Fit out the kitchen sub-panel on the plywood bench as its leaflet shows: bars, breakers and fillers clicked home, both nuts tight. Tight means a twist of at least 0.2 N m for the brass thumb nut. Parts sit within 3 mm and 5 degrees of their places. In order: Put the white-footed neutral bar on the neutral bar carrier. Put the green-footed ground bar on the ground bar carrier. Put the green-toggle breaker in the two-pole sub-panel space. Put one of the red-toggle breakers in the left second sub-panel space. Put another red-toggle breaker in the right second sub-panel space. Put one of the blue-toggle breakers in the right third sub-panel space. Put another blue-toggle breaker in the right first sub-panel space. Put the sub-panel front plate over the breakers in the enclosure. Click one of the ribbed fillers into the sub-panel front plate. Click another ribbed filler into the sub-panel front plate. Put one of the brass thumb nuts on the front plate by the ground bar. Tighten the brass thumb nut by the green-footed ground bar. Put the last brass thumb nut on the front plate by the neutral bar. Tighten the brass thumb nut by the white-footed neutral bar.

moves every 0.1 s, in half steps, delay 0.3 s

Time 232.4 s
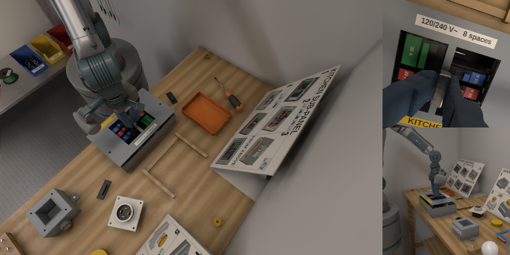C563 R447655335499600499438499422013e412534403

hold
R499498503
R498502501502502499500
R498504501
R498504501
R499504503
R499506503
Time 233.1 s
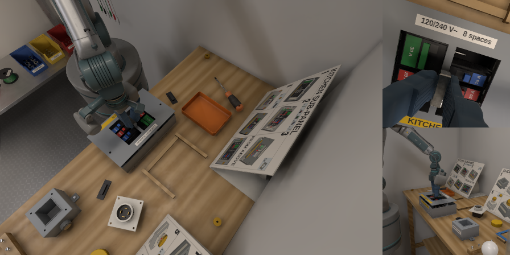C563 R447656335499600500437500422013e413534402

R499506503
R499506503
R499504503
R501504502
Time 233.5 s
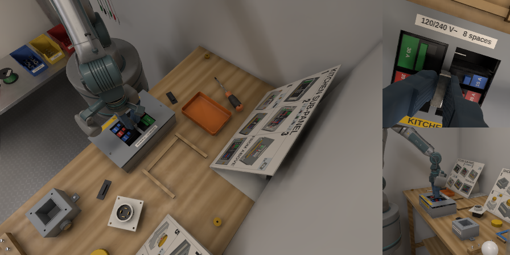C563 R447658335499600500437500422013e413535402

R501504502
R499506503
R499504503
R499496503
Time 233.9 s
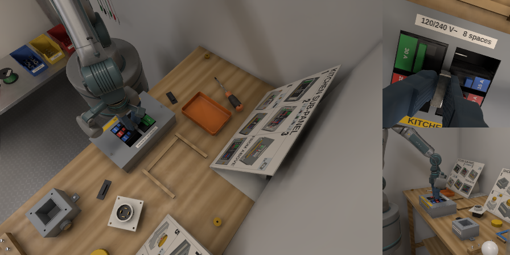C563 R447660335499600500437500422013e414535400

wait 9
R499498503500500500510
hold
hold
hold
hold
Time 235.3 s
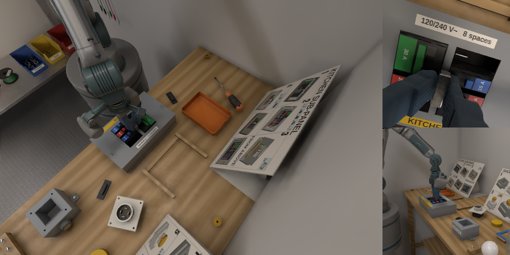C563 R447661335499600500437500422013e414535400

hold
R499492503
R499484503
R498468501
R496456497498498501500
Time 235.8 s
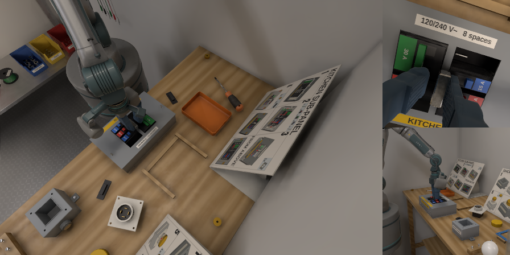C563 R447661335499600500437500422023e414535400

R490450483498496501500
R482452460497492502518
R469464428495486503500
R458478404494480506500
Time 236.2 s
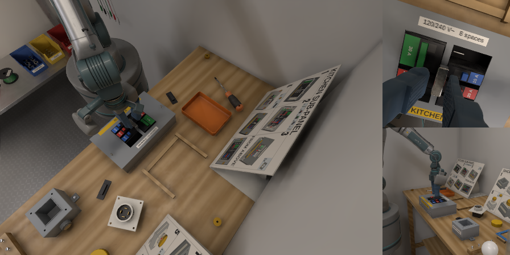C563 R447652334499600499438499421023e412534404

R449490388494476506500
R447496381491474505500
R446498379491476505500
R448498382490476506500
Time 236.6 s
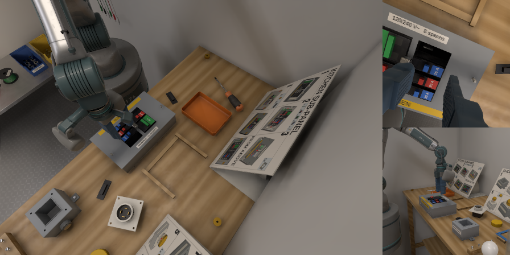C563 R440647318497600496447495415041e412535399

R452504389489476504500
R458512404490480503500
R470528430492486502500
R481544458494490501500
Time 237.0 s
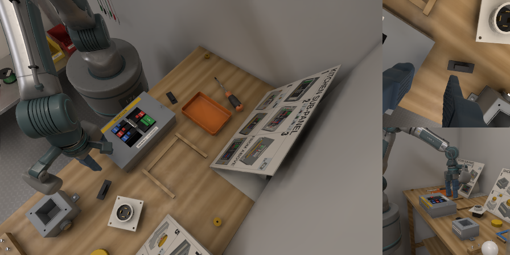C563 R429648290495599490466489407041e412542380

R492560482
R498568497
R501568502
R501558502
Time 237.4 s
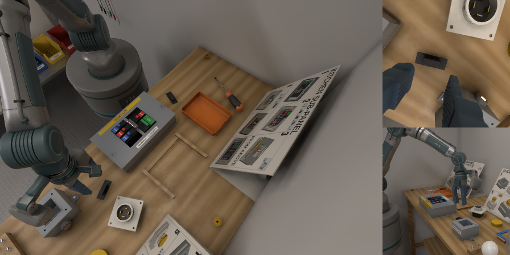C563 R424657279496599487473486405041e411548370

R499540503
R499524503
R500510504
hold
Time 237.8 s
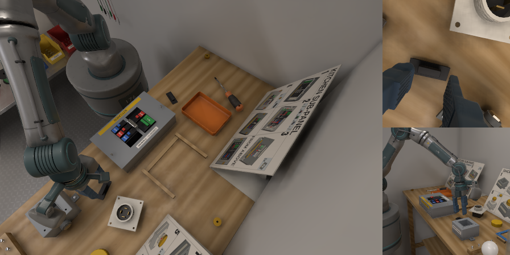C563 R424669279496599486473486405041e412551366

hold
hold
R499506503
R500516504
R500524504
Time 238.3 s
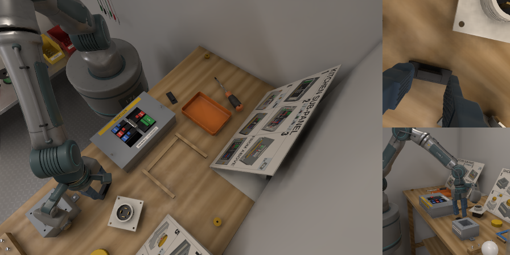C563 R424671279496599486473485405041e412552364

R500524504498500501500
R500516504
R500508504
R500502504
